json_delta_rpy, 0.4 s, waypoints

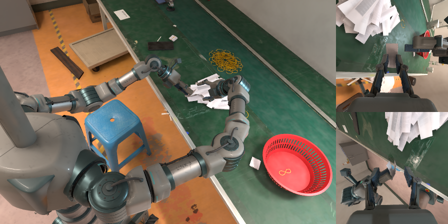R 681 -182 152, 16 69 -71, -27 -66 -70, 62. L 654 -117 131, 28 -72 -64, -15 -69 71, 19. Base. Camera -46 -440 958, 52 32 -79, 56 -83 4

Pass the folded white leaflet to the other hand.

{"right": {"position": {"x": 8.3, "y": 40.2, "z": -37.4}, "rotation": {"roll": -0.1, "pitch": -0.2, "yaw": -0.2}}, "left": {"position": {"x": -0.5, "y": 0.1, "z": -0.2}, "grip": 0.19}, "base": {"forward": 0.1, "left": -0.3, "turn_left": 0.0}}
